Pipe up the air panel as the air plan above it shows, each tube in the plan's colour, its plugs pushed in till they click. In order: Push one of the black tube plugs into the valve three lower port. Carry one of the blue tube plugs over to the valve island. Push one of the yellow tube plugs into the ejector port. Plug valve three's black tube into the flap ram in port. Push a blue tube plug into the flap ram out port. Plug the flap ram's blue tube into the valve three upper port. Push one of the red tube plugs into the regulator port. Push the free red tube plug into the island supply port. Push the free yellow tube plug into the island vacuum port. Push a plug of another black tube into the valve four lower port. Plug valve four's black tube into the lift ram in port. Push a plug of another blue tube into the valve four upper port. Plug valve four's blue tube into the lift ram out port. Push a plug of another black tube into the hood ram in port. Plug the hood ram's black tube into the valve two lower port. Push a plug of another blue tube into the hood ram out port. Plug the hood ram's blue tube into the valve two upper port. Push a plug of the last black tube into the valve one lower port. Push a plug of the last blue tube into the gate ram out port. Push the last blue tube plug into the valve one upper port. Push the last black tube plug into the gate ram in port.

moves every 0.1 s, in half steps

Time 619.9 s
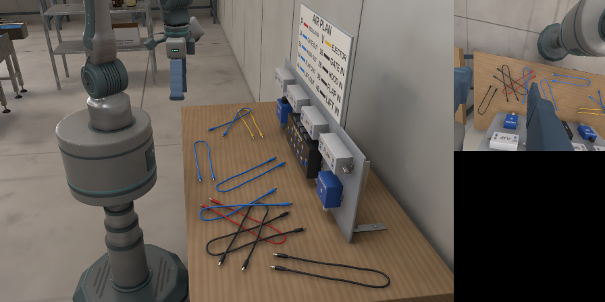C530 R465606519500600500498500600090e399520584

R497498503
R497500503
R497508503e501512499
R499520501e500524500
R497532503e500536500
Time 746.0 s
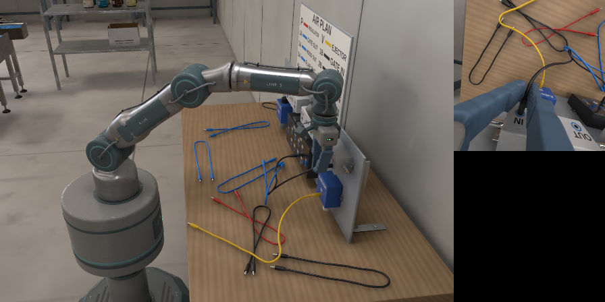C530 R561661503499600500488500599008e473605531

R515500508500500497512
R503500506499500499500
R498498507500500500500
R487492504
R476480500
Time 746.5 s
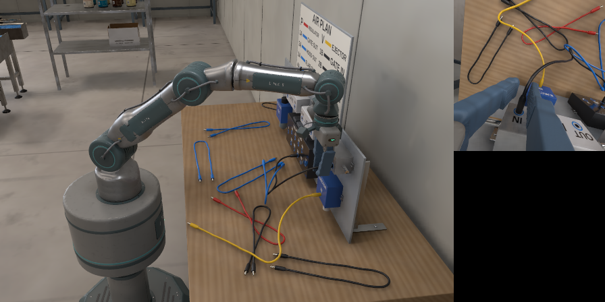C530 R562662504499600500488500599020e472603532

R466470501
R450466513
R437468532500498500524
R440484570503488500500
R452504608504474502500
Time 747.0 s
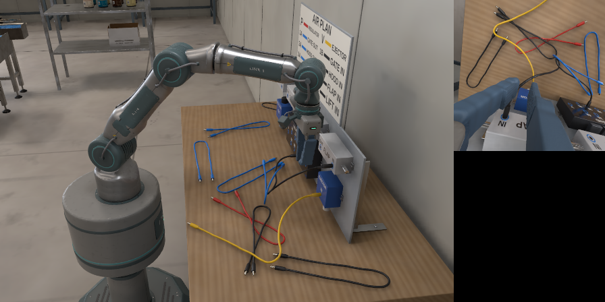C530 R549655511500600501484499599021e458589537

R461514627508454503500
R462514628510440505500
R462516625511434506500
R464516627512432508500
R464520624511432509500
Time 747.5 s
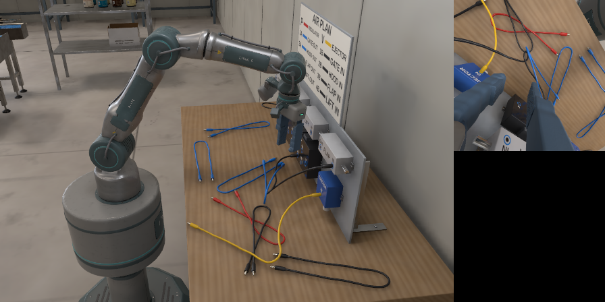C530 R539660545493599507436490576044e449582549

R464528621509432510500
R466546614509432513500
R469566603509434513500
R476586581506436513500
R480598558504442513500
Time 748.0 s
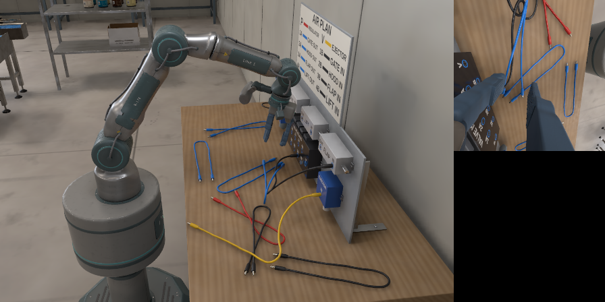C530 R530675573478597505405477523044e454585560

R488598535502458509500
R491590517501474504500
R496574504
R497560500
R499542499501500499500
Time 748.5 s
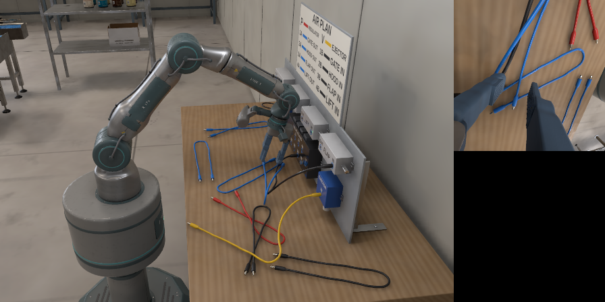C530 R528699578473596500404473502044e463592565

R499526499
R499512499
R499504499
hold
hold
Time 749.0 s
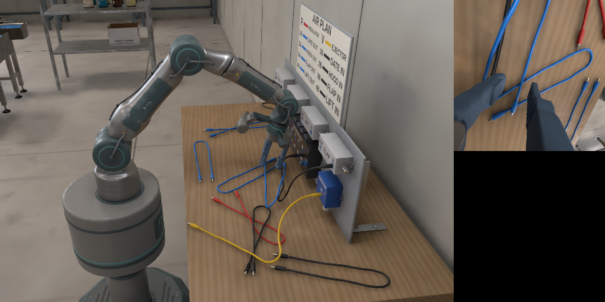C530 R528703578473596500404473501044e464593565

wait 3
R499498499
hold
hold
R499500511
R497502527500502500500
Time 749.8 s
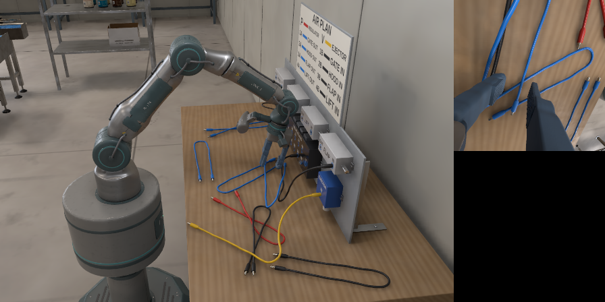C530 R528703580473596500404473502044e464593565

R498504545501506501500
R499504555501510501500
R499504552500510500500
R498502545500508500500
R497500532
